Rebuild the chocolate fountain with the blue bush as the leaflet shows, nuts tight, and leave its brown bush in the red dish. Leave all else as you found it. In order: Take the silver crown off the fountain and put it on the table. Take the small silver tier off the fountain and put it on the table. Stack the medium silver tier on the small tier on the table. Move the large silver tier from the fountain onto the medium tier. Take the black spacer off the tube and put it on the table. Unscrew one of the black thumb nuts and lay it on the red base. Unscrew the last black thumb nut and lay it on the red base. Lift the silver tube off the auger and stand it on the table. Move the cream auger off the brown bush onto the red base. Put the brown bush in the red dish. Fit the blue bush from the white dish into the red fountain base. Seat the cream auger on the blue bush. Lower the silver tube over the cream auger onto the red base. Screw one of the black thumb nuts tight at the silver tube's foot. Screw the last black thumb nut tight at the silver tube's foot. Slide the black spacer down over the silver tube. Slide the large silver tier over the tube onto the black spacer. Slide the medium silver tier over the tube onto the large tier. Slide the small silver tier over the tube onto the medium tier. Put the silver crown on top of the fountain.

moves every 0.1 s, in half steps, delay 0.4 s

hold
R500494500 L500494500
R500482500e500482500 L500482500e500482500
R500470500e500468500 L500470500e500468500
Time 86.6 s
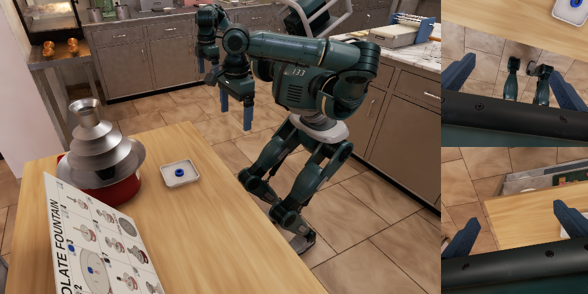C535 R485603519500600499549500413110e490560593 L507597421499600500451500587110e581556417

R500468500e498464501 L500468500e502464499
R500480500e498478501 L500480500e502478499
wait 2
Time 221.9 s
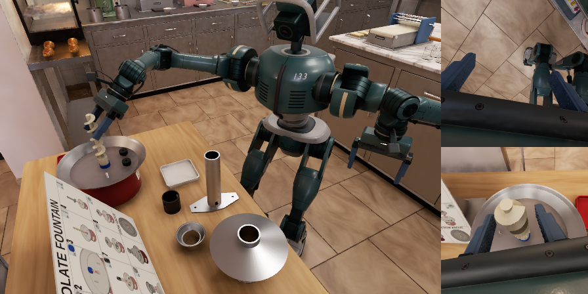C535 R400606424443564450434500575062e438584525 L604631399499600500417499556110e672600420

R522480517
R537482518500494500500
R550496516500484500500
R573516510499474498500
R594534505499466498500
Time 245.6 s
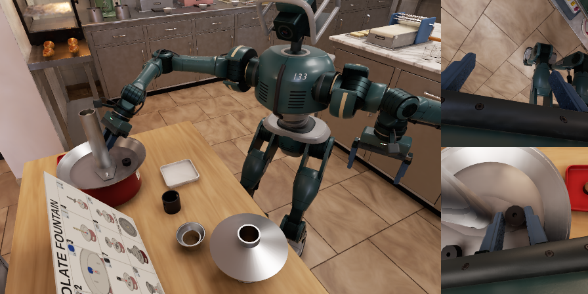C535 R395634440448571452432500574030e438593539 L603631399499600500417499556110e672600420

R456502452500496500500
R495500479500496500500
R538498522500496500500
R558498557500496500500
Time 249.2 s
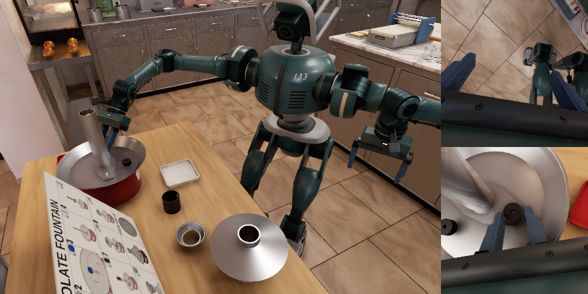C535 R394634440466570438412500548030e439595546 L604631400499600500417499556110e672601420

R518498546500496500500
R497498520500494500500e504494517
R477502475500494500500
R471502445500496500500
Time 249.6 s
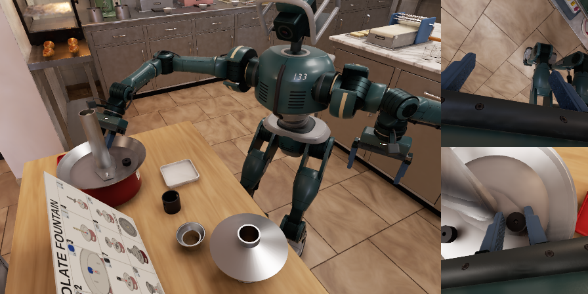C535 R394634437468571437411500545030e438595542 L603631399499600500417499556110e672601420

R479506453502496499500
R500504483
R521500527500496500500
R527498555498496501500
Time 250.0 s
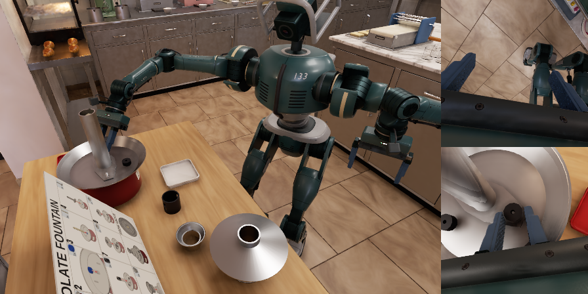C535 R394634440471570435409500541030e439594546 L604631400499600500417499556110e672600420

R514498547500494500500
R496498518500494500500
R482500486
R483502466500496500500
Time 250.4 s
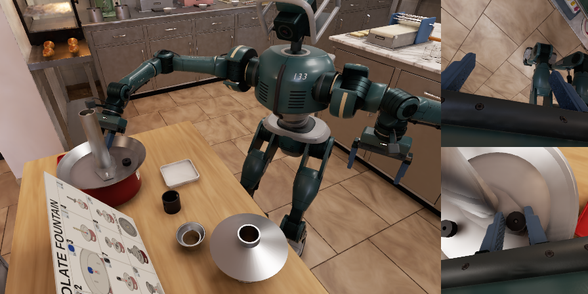C535 R395635439473571435408500539030e438594543 L603631399499600500417499556110e672600420

R488502472500496500500
R495504486501496502500
R499502496
hold
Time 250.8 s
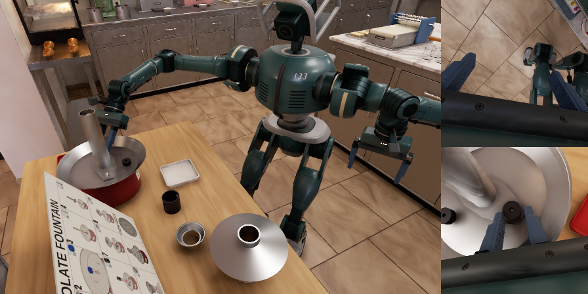C535 R395634441475570433406500535030e439595547 L604631399499600500417499556110e672600420

hold
hold
R500500500500500500470
hold
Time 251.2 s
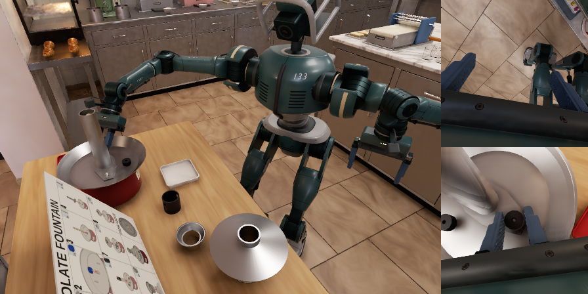C535 R394634438477571433405500533030e438595543 L604631399499600500417499556110e672600420

hold
hold
R498500501500504500500
R496500501500516500500
R496500501500532500500
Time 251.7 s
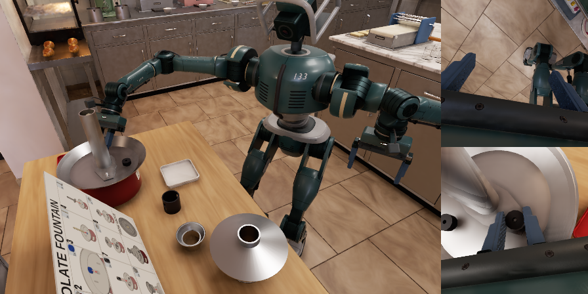C535 R394634438477571433405500532026e438595543 L604631399499600500417499556110e672600420

R496500501500540500500
R497500502500540500500
R497500502500540500500e498488484
R497500502500540500500
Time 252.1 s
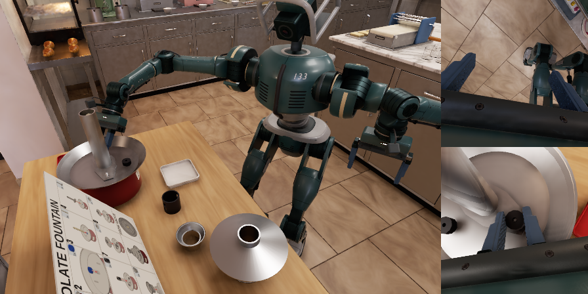C535 R394634438472571435408500539026e438595543 L604631399499600500417499556110e672600420

R497500502500526500500
hold
R498500501500504500500
hold
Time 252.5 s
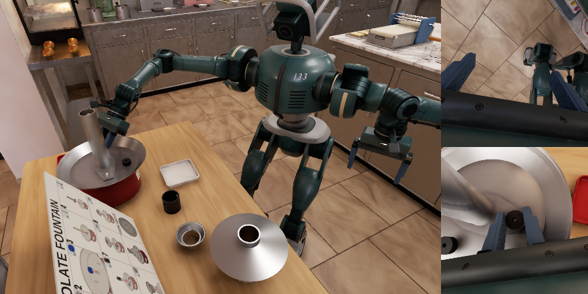C535 R394634439455571445423500564026e438593541 L604631399499600500417499556110e672600420

hold
R497500502500520500500
R497500502500536500500
R497500502500542500500
R497500502500542500500
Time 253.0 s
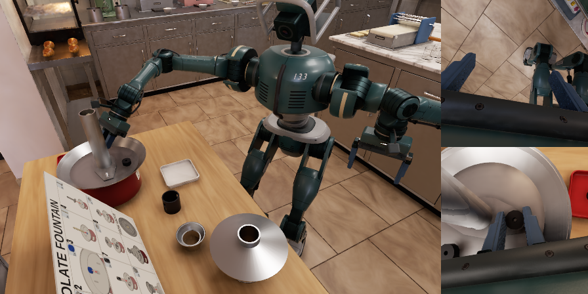C535 R394634439451571449427500569026e438592540 L604631399499600500417499556110e672600420

R497500502500544500500
R498500504500542500500
R498500504500528500500
hold
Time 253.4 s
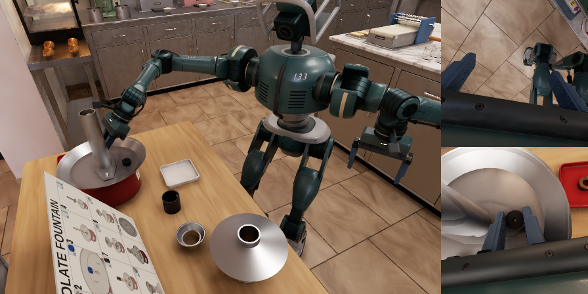C535 R393634439443571458441500581026e437592536 L604631399499600500417499556110e672600420

hold
R498500501500504500519
hold
hold
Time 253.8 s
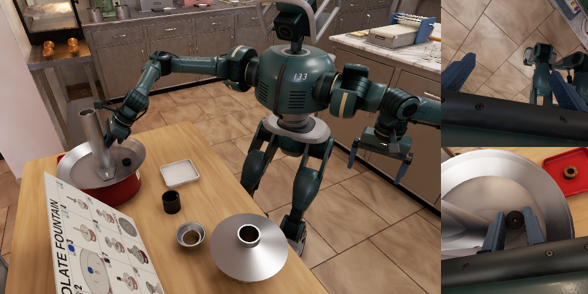C535 R393634439434571474463500593027e437591528 L604631399499600500417499556110e672600420

hold
hold
hold
hold
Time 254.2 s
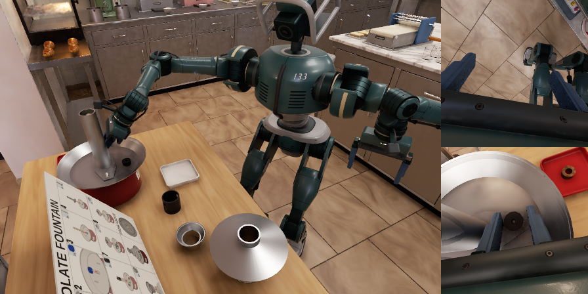C535 R392634440434571475465500594041e437591528 L604631399499600500417499556110e672600420

hold
hold
hold
R502500499
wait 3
R512488504
R525476507e501484509
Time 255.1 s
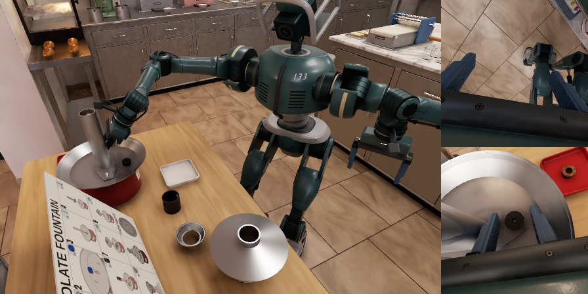C535 R393634440434571475465500594046e437591528 L604631399499600500417499556110e672600420

R540474508500502500500
R553482499500504500500
R571482479500508500500
R584478460502512499500
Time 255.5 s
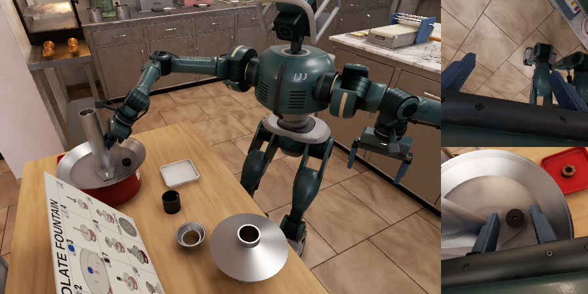C535 R395633440434571475465500594046e437591528 L604631399499600500417499556110e672600420

R586486449503514500500
R579500446501516502500e518484414
R564510459500514500500e518488428
R548508474500512500500
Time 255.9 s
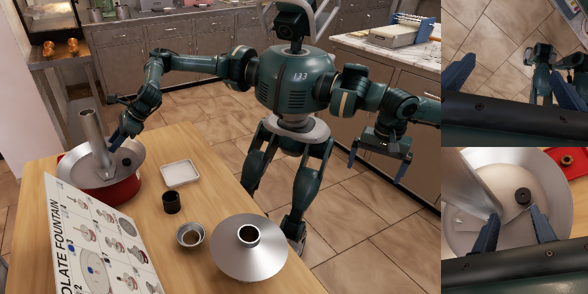C535 R407628438433571478469501595046e438588526 L604631399499600500417499556110e672600420

R526506489
hold
hold
hold
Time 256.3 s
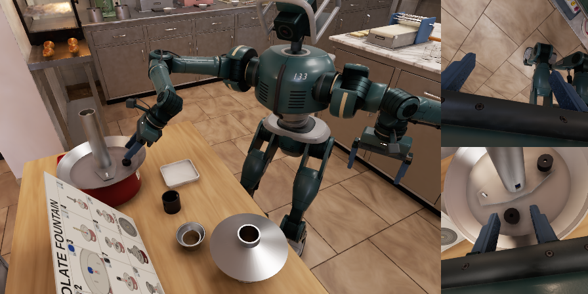C535 R423628428431570485479500598046e441585510 L604631399499600500417499556110e672600420

R500500500
R497502500
R485516496
R472530495
R467534494
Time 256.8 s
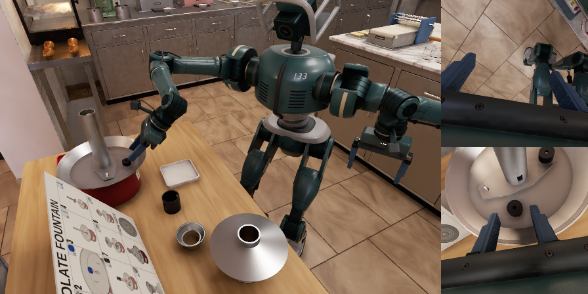C535 R425628427430570487481500598046e442585506 L604631399499600500417499556110e672600420

R472528495
R483516497
hold
hold
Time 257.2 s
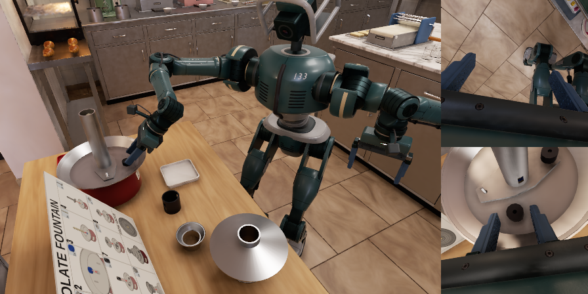C535 R422632427430571487481500598046e442586506 L604631399499600500417499556110e672600420

R500500500500500500491
hold
hold
hold
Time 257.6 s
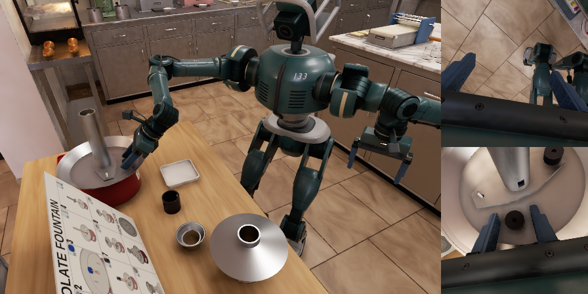C535 R418635426430571487481500598046e441588506 L604631399499600500417499556110e672600420

R502500499500500500487
hold
R500500500
hold
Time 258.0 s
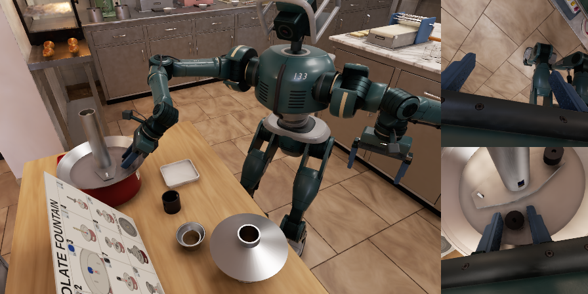C535 R418635426430571487481500598037e441588506 L604631399499600500417499556110e672600420

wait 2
R495488493
R490476483
R481468459
R473470441
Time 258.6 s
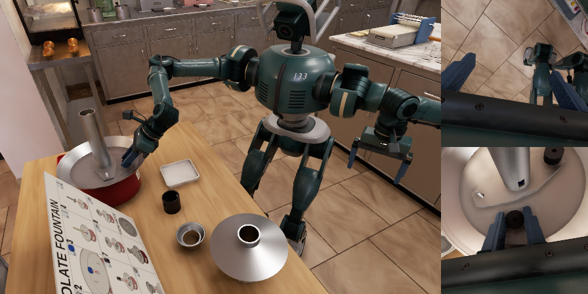C535 R418635426430571487481500598027e441588506 L604631399499600500417499556110e672600420

R463476441
R458486454
R466498470
R481506484
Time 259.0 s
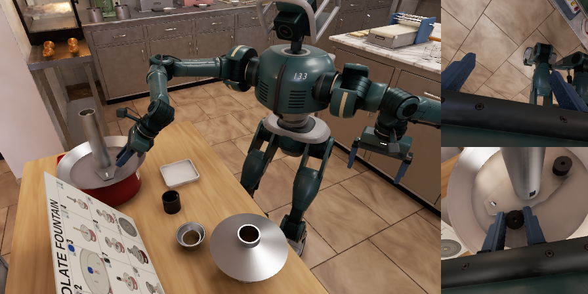C535 R415631420430571487481500598027e443587503 L604631399499600500417499556110e672600420

R493506493
R497502500
hold
hold
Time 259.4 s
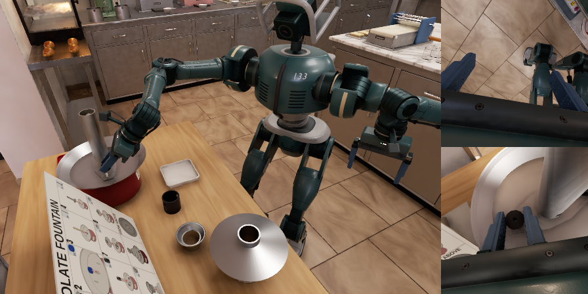C535 R408628412431571487481499598027e447587494 L604631399499600500417499556110e672600420

R500506500
R500512500
R500516500
R500514500
R500514500
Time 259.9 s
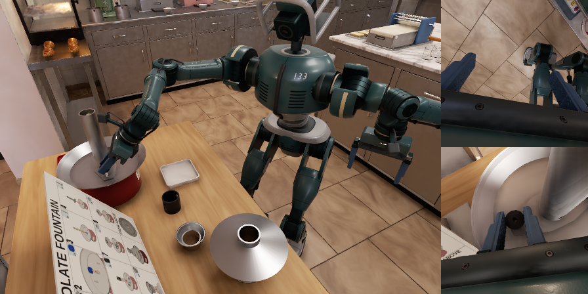C535 R407629411430571487481500598027e447588493 L604631399499600500417499556110e672600420

R500514500
R500510500
hold
hold
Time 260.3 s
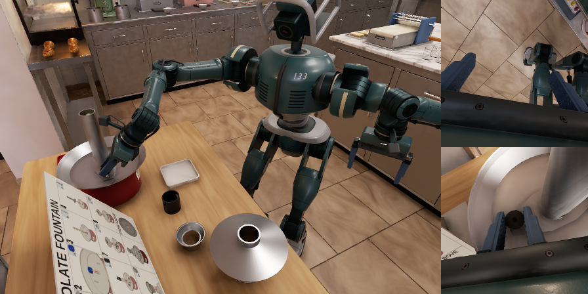C535 R407632411430571487481500598027e447589493 L604631399499600500417499556110e672600420

R500502500500500500503
hold
R500504497
R501502494
R514502495
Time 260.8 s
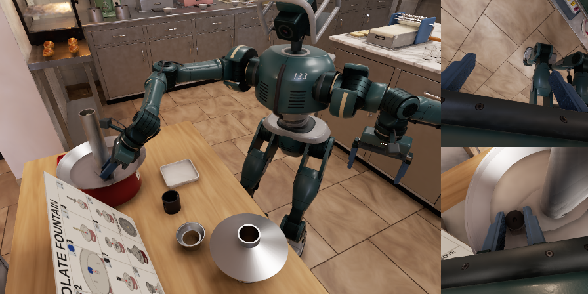C535 R407633411430570487481500598027e447590493 L604631399499600500417499556110e672600420

R533502501
R539500507
R522500514
R481498511499500498500
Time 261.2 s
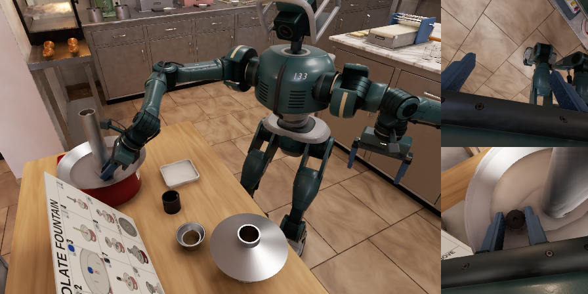C535 R407634411430570487481500598030e447590493 L604631399499600500417499556110e672600420

R432500497
R424500486
R454502484
R512500489e509490489
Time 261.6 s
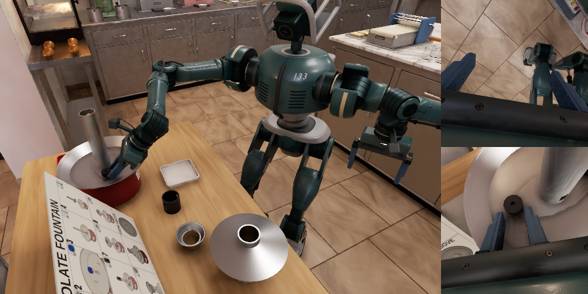C535 R413634412430570487481500598030e446590494 L604631399499600500417499556110e672600420

R570498502e500486503
R579498515e493486517
R550498519e491490519
R488498511e494500512
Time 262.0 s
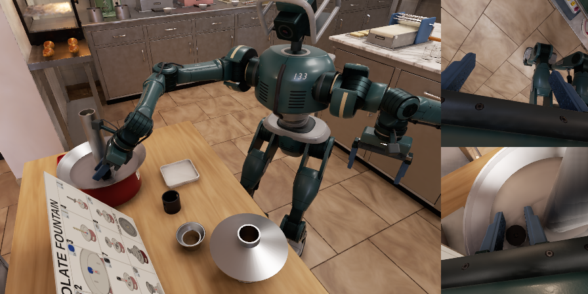C535 R401634410431571487481500598030e447591492 L604631399499600500417499556110e672600420

R430502498
R419502486
R454502484
R512500489
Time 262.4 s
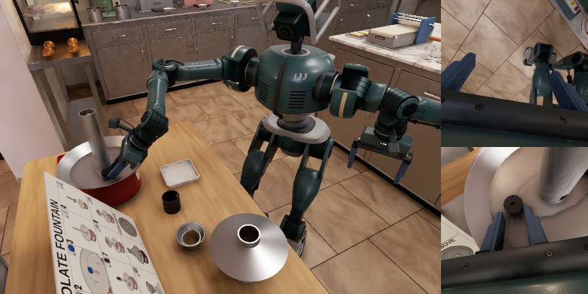C535 R413634412430570486481500598030e446588494 L604631399499600500417499556110e672600420

R570500502
R579498515
R547498518
R488498511
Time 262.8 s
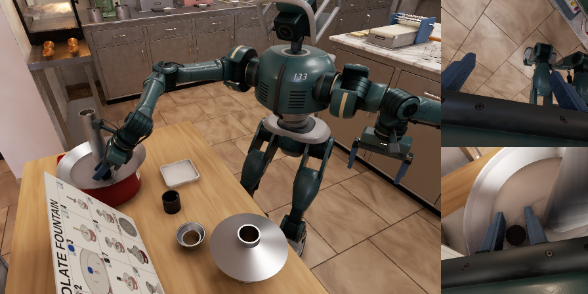C535 R401634410431571486481500598030e447590492 L604631399499600500417499556110e672600420

R429502496
R421502485
R453502482
R512500489
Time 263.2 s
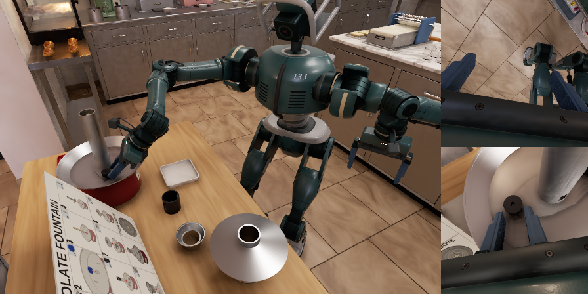C535 R413634412430570486481500598030e446589494 L604631399499600500417499556110e672600420

R570500502
R579498515
R548498520
R486498512
